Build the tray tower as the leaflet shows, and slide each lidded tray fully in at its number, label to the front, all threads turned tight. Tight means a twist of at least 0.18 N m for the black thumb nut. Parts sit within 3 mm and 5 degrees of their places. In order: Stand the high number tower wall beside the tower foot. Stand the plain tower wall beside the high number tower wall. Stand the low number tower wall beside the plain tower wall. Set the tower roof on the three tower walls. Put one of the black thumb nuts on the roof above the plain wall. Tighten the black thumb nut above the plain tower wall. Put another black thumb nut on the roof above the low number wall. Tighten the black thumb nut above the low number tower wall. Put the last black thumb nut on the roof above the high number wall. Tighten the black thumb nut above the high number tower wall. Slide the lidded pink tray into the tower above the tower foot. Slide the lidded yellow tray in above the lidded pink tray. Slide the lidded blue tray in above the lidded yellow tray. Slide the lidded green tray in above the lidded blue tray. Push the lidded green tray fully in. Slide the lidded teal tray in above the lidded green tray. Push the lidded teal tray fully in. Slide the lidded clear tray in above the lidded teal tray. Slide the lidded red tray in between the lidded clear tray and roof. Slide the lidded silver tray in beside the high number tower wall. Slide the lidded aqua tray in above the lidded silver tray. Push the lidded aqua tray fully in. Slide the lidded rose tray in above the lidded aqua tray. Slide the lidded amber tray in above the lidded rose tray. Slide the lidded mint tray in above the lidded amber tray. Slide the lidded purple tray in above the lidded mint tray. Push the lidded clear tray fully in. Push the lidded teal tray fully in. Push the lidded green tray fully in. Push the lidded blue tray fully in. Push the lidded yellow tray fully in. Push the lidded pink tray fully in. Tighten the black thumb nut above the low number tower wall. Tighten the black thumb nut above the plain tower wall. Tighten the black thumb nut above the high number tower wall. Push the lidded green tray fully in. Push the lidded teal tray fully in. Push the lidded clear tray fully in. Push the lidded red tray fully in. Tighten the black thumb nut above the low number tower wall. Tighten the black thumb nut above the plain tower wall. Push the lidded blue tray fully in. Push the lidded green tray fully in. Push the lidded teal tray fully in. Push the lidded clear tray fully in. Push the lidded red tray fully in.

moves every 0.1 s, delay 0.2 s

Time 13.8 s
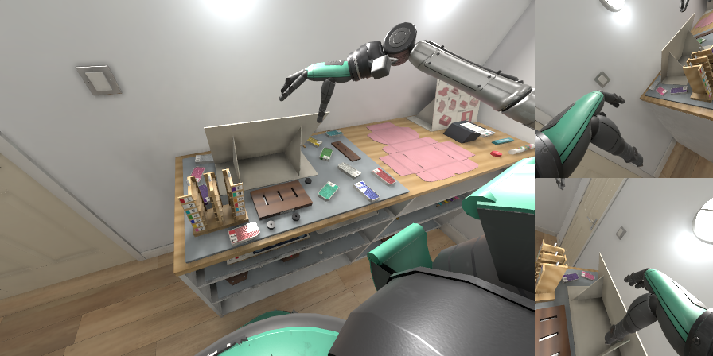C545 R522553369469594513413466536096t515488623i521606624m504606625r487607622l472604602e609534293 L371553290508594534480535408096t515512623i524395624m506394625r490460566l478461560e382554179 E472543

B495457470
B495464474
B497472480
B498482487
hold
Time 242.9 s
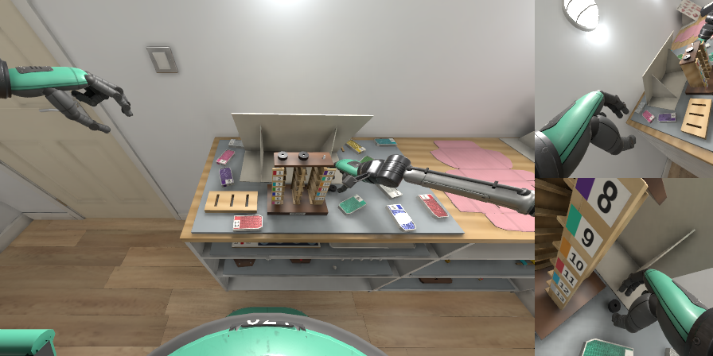C548 R558625354495599512465488593042t515518625i524575626m506575625r490540566l478539559e618548264 L412552343522594526439534428042t515482625i524424626m506424625r490460566l479461560e370533234 E500545

R500507500t500505500
Rt500505500i500494500m500495500
Rt500505500i500494500m500495500
Ri500494500
Rt500505500i500494500m500495500
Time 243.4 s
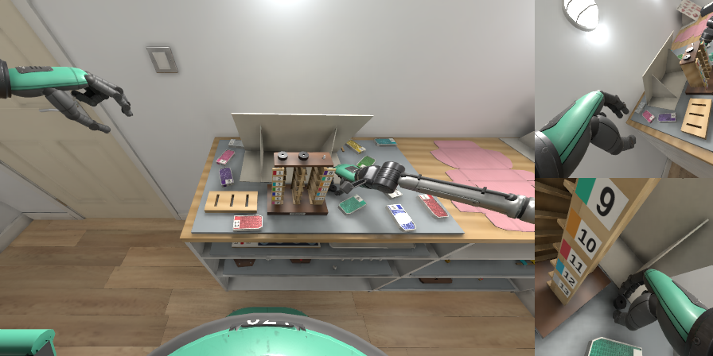C548 R558629354495599512465487593028t515525625i524567626m506569625r490540566l478539559e617549264 L412552343522594527439534428042t515482625i524424626m506424625r490460566l479461560e370533234 E500545

R500500500t500505500i500494500m500495500
Rt500500499i500499499
Rt500500499m500495500
Rt501506499i499496499m500499500
R500498500t501512498i499493499m500498499r500501498l501500498
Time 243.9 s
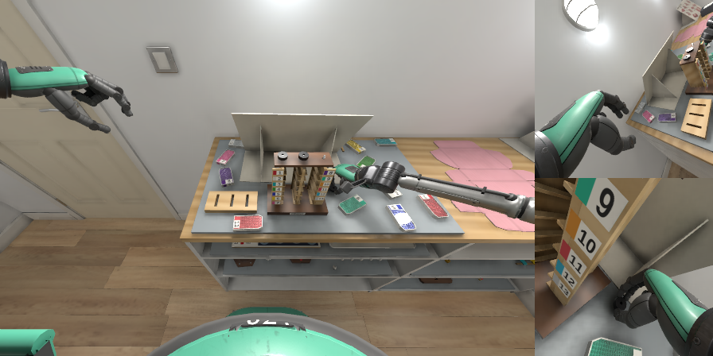C548 R558629354495599512465487593022t515526624i524563625m506563625r490540566l478539559e617549265 L412552343522594527439534428042t515482625i524424626m506424625r490460566l479461560e370533234 E500545

R500494500t501510498i500494499m500500498r500500497
R500488500t501510498m500498499l501500497
R500484500i499493498m500497499r500500497
R500485500r500500497l500500498
R500488499l500500498
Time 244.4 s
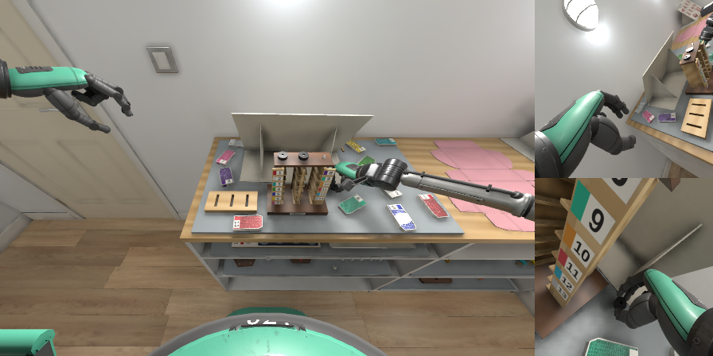C548 R558624355495599512466487593020t515528625i525563626m506564625r490540563l479539556e618548264 L412552343522594526439534428042t515482625i524424626m506424625r490460566l479461560e370533234 E500545

R500493499t501510498r500500497l500501498
Rl500501498
Rr500501497l500501498
hold
R500499500500499500500
R500496499500497500500t502510498r499501498l500501498
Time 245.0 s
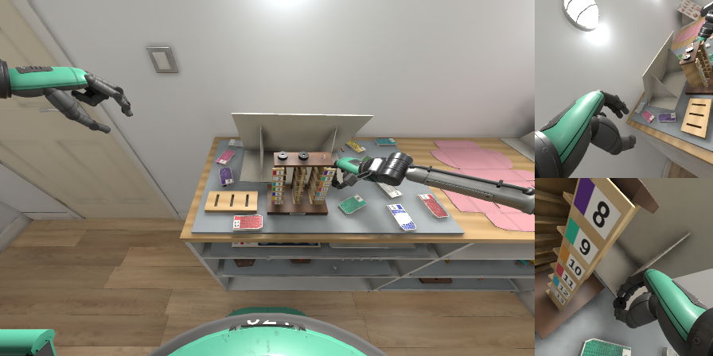C548 R558621354495599512466487593020t514528625i524563626m506563625r491540559l479540553e619547263 L412552343522594527439534428042t515482625i524424626m506424625r490460566l479461560e370533234 E500545

R500493498500495500500
R500488495500491500500e503489497
R500482493500487500500r500502499
R500477492500485500500t502510497i498492498
R500476491500483500500 L500500500
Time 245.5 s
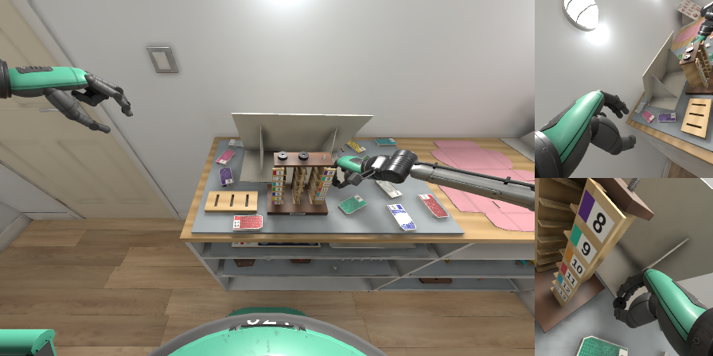C548 R558619353495599511458488590020t515528625i524563626m506563625r490541556l478542551e619544262 L412552343522594527439534428042t515482625i524424626m506424625r490460566l479461560e370533234 E500545

R500474491500481500500t502512497m500496499
R500472490500480500500i499491497m500496498
R500470489500478500500
R500467488499475500500
R500464487499473500500
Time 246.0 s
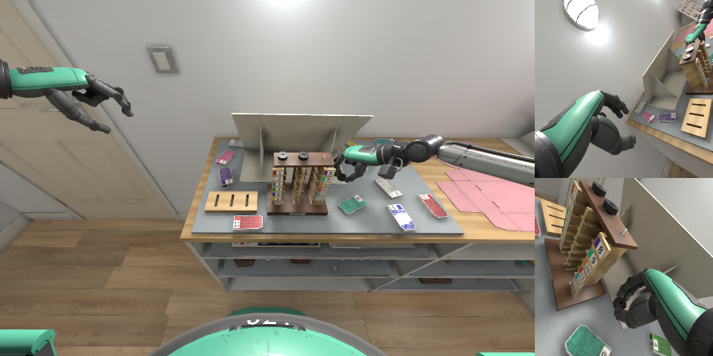C548 R558606348492599509432488572019t515529625i524563626m506563625r490543556l478542551e622539257 L412552343522594526439534428042t515482625i524424626m506424625r490460566l479461560e370533235 E500545

R499462487500472500500
R498462486500472500500
R498461486500472500500
R496461488499472500500e493490517
R493462490499471500500
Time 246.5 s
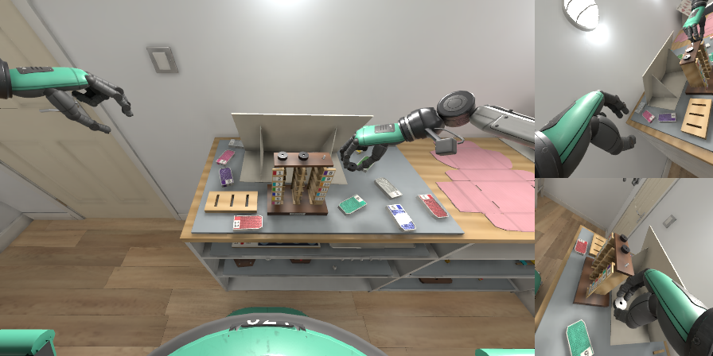C548 R558585341488599504405488527019t515528625i524562626m506563625r490543556l478542551e621537259 L412552343522594526439534428042t515482625i524424626m506424625r490460566l479461560e370533235 E500545

R488464493499471500500
R483468497499472500500
R476476503500472499500
R471486509500472499500
R470498513500472499500
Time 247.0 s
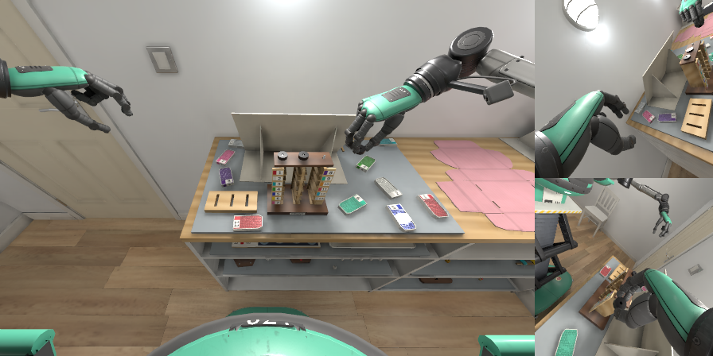C548 R553567337487599498403487481019t515528625i524562626m506563625r490543556l478542551e615532270 L412552343522594527439534428042t515482625i524424626m506424625r490460566l479461560e370533235 E500545

R472508514500473500500e459498538
R478517511500475500500
R486521508500478500500
R493519504500484499500
R497513501501491499500t502513496i498491497m500498499
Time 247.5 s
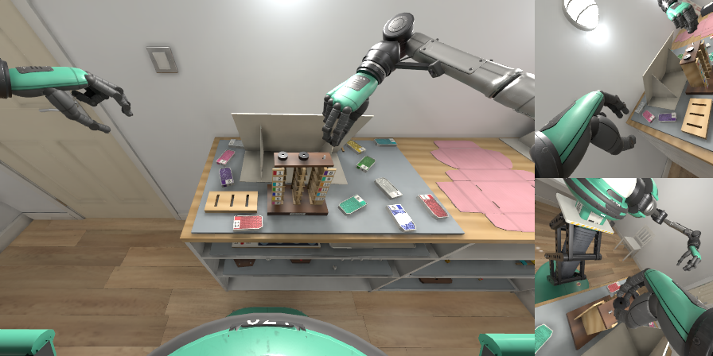C548 R539567342490599492425487436019t515528625i524562626m506563625r490543556l478542551e596532291 L412552343522594527439534428042t515482625i524424626m506424625r490460566l479461560e370533234 E500545

R500506500501496500500
hold
hold
hold
R500502500
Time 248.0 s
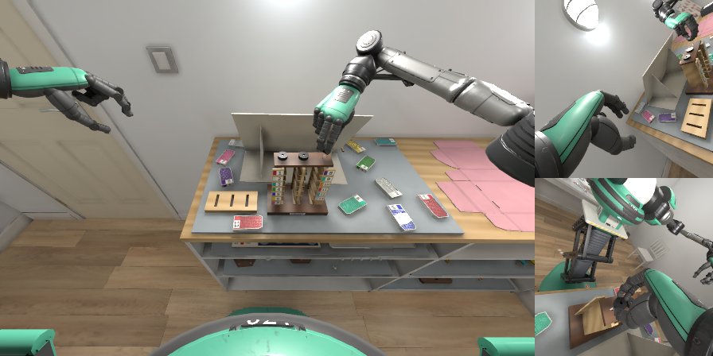C548 R537573344492599491437487424019t515528624i524562626m506563625r490543556l478542551e589534295 L412552343522594527439534428042t515482625i524424626m506424625r490460566l479461560e370533235 E500545

R501505500
R501506501
R501505501
hold
hold
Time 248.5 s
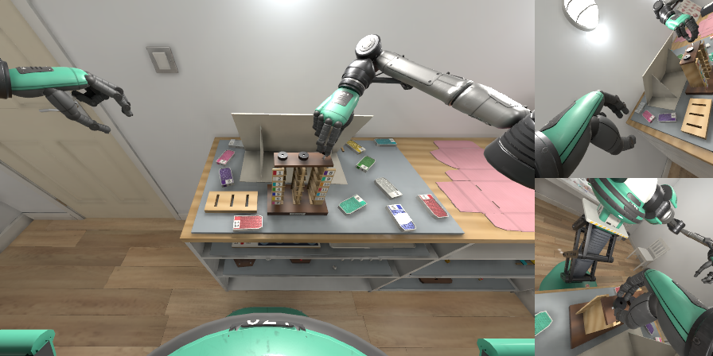C548 R538575344492599491436487424019t515528624i524562626m506563625r490543556l478542551e589535295 L412552343522594527439534428042t515482625i524424626m506424625r490460566l479461560e370533235 E500545

R500500500
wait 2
R500501500
R500503500
R500504500
R500503499m500497500
R500503499t503512498
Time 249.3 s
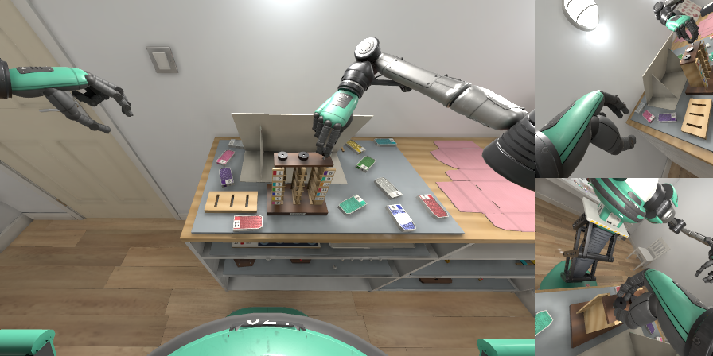C548 R538576344492599491436487424019t515528624i524562626m506563625r490543556l478542551e589535295 L412552343522594527439534428042t515482625i524424626m506424625r490460566l479461560e370533235 E500545

hold
hold
hold
hold
R500502500
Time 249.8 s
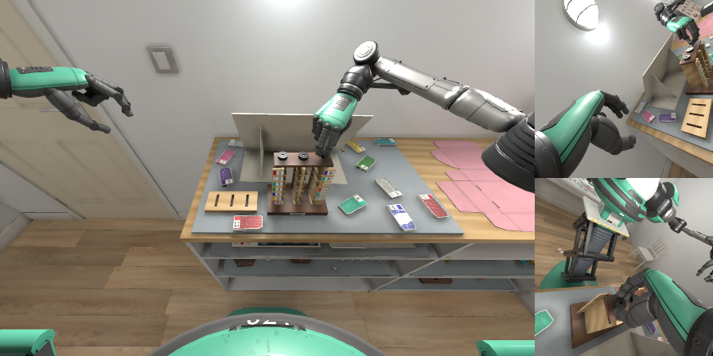C548 R538578344492599491436487424019t515528625i524562626m506563625r490543556l478542551e590536295 L412552343522594527439534428042t515482625i524424626m506424625r490460566l479461560e370533235 E500545

R501504500500504500500
R501503500500523500500e524500485
R502501500500544499500
R502500500499554500500
R502500499499556501500e547498454
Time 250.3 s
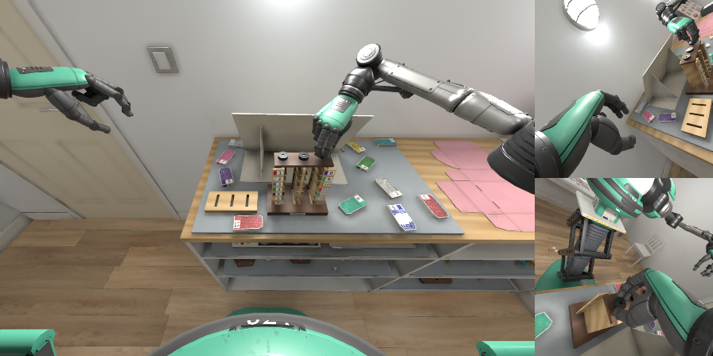C548 R538579344491599492427488433019t515528625i524562626m506563626r490543556l478542551e594536293 L412552343522594526439534428042t515482625i524424626m506424625r490460566l479461560e370533234 E500545

R502500500500556501500
R501500500500554500500
R500501500500549500500
R500501500500543501500
R500501500500539501500e508491485
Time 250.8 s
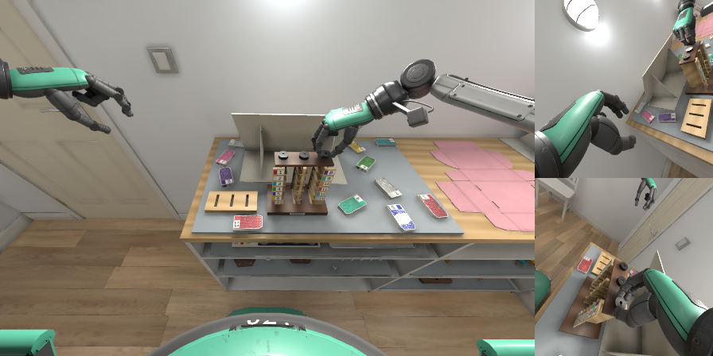C548 R538579344490599504407489534019t515529625i524563626m506563626r490543556l478542551e617534268 L412552343522594527439534428042t515482625i524424626m506424625r490460566l479461560e370533235 E500545

R500501499500538501500
R500501499500539500500
R500501500499540500500
R500501501499544500500
R500501501500549500500
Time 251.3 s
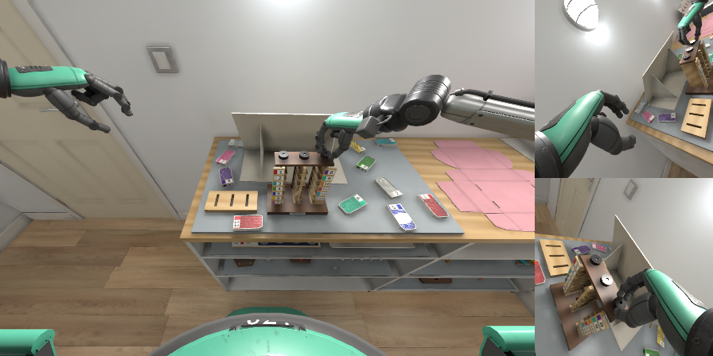C548 R538578344494599510447488584019t515529625i524563626m506563626r490543556l478542551e619531264 L412552343522594527439534428042t515482625i524424626m506424625r490460566l479461560e370533235 E500545

R500501501500554499500
R500501501499554499500t502510498i499492498m500498499
R499501501499536499500t500504499i499497499m500499499
R500501500499514499500t500499500i500501500m500501500
Ri500502500m500502500
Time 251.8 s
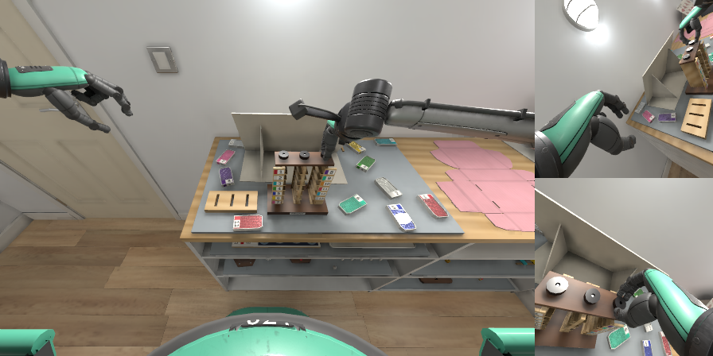C548 R538578344503599512533488593019t515528625i524562626m506563625r490543556l478542551e608530281 L412552343522594527439534428042t515482625i524424626m506424625r490460566l479461560e370533235 E500545

Rt501499500i500502500m500502500
R501500500t500498500i500503500m500503500
Rt500496499i500506500m500505500r500499501l500500501
Rt500495499i500506500m500506500r500498504l500499504
Rl501497504
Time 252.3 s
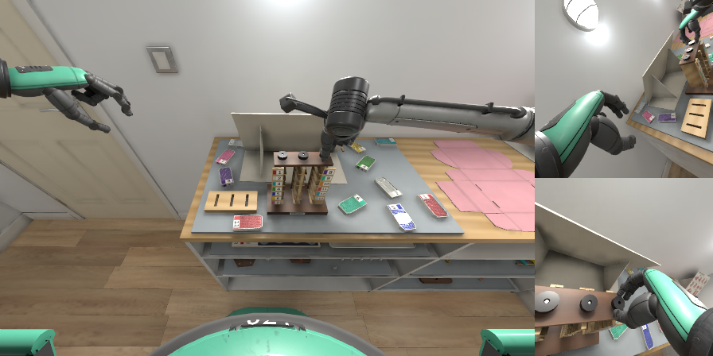C548 R538578344505599511545488589025t515525625i524565626m506565625r490543556l478542551e604530284 L412552343522594527439534428042t515482625i524424626m506424625r490460566l479461560e369533235 E500545

Rt500499500r500498507l500499504
Rt500501500r500499505
Rt500502500r500500504l500500502
Rr500500502
Rr500500502l500500502
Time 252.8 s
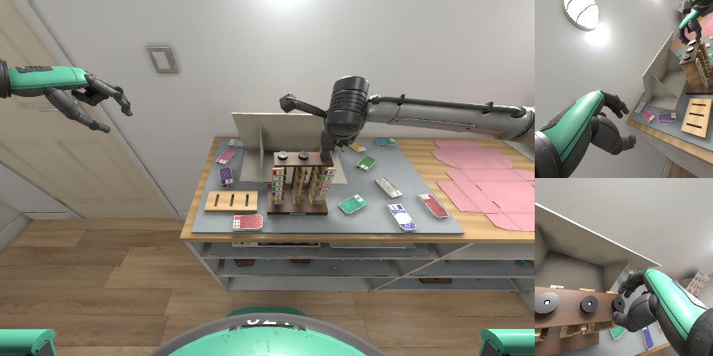C548 R538578344505599511544488589034t515522624i524571626m507571625r490540564l478540556e604530284 L412552343522594527439534428042t515482625i524424626m506424625r490460566l479461560e370533235 E500545

Rr500500502l500500502
hold
Rl501500501
R500500500500498500500l501500501
R500500501499480500500
R500500501497458501500e530499466
R501499500497448501500
R501498499497447501500
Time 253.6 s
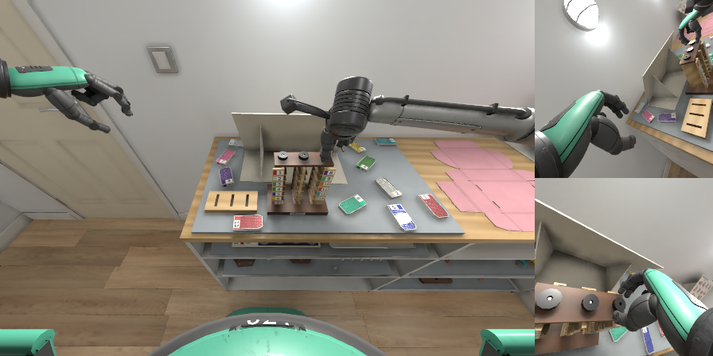C548 R538578344504599510534489594033t515523624i524571626m507571625r490540566l479540559e607530281 L412552343522594526439534428042t515482625i524424626m506424625r490460566l479461560e370533234 E500545

R500499500497450500500
R499498501498453500500
R499499502499454499500
R501499501499454499500
R501499500499454499500e490502516
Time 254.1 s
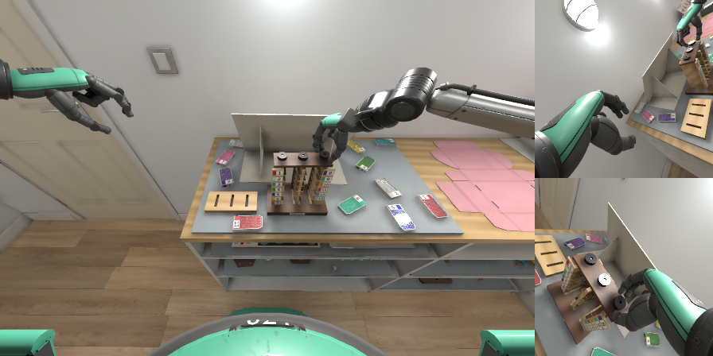C548 R537579344499600503445497584033t515523624i524571626m507571625r490540566l479540559e617532268 L412552343522594527439534428042t515482625i524424626m506424625r490460566l479461560e370533235 E500545

R500499500499451499500
R500499500500447499500t500502500i500496500m500498500
R500500500501444500500t500505500i500494500m500495500
R500500500501444501500i500494500e466503536
R499501500501445500500t499504500i500493500m500495500
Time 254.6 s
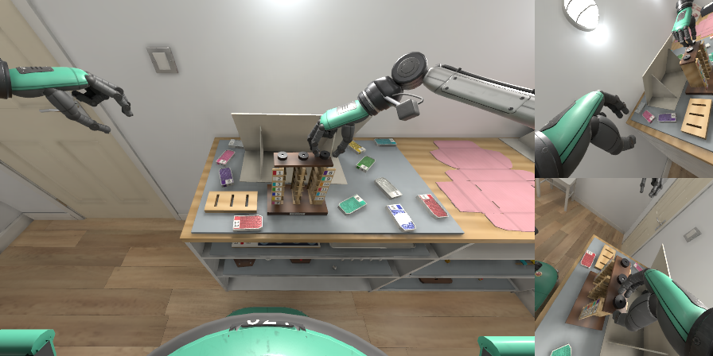C548 R538579344501600500400501510033t515523624i524570626m507571625r490540566l479540559e611534277 L412552343522594527439534428042t515482625i524424626m506424625r490460566l479461560e370533235 E500545

R500500500501447499500t499504500i499498499m500495500
R500500500500465499500t500504500i499499499m500495500
R501501500500489499500t500499500i499498499m500499500
R502501500500518499500t500504499i500494500m500498499r500500499e515497489
R502500500500541500500t500508498i499492499m500496498r500500497l500500498
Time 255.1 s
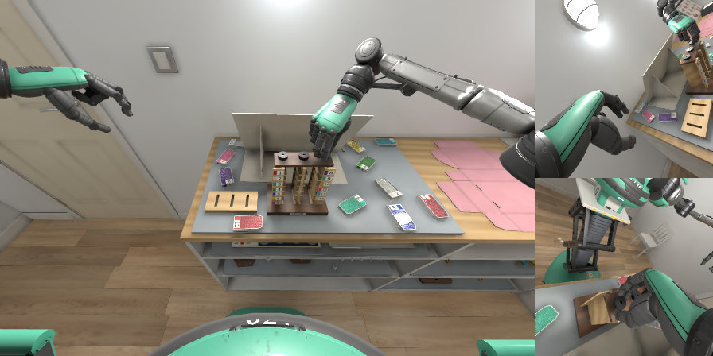C548 R538579344499600500432500427021t515528625i524565625m506564626r490540566l479540559e593535293 L412552343522594527439534428042t515482625i524424626m506424625r490460566l479461560e370533234 E500545

R502499500499552500500t500512496i499493498m500494497
R501500500499555500500t502512497r500500497l501500497e538497464
R500499500500556500500t502511497r500500497
R500499500500556500500m499494498r500500497l501501498
R500499499500552501500r500500497l500500498
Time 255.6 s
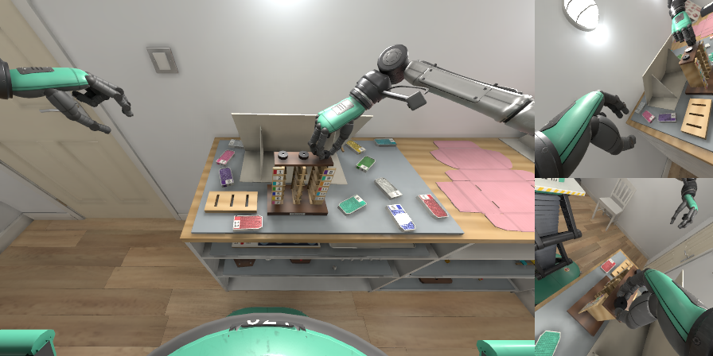C548 R538579344501600500400501496019t514529624i524562625m507565625r490540563l479540557e610534278 L412552343522594526439534428042t515482625i524424626m506424625r490460566l479461560e370533235 E500545

R500499499500548501500r500500497l500500498
R499499499500546501500e508490487
R499499500500546501500r500501497l500501498
R499499500500547500500e498499504
R499500500500550500500
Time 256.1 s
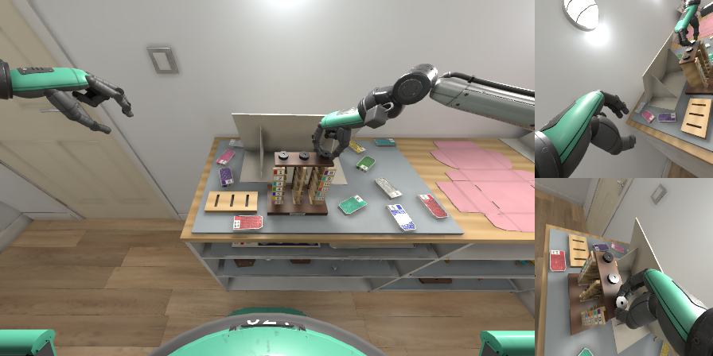C548 R537579344501600499430501571019t514529624i524562625m506564625r491540559l479540554e616531269 L412552343522594526439534428042t515482625i524424626m506424625r490460566l479461560e370533235 E500545

R499500500500553500500i499495499r499501499l500501498
R499499500499555500500
R499500500499550500500t501507498i499496499m500496498l500500499
R499499499500530499500t500502500i500499500m500499500r501500500l500500501
R500499499499511499500t500499500i500501500m500501500
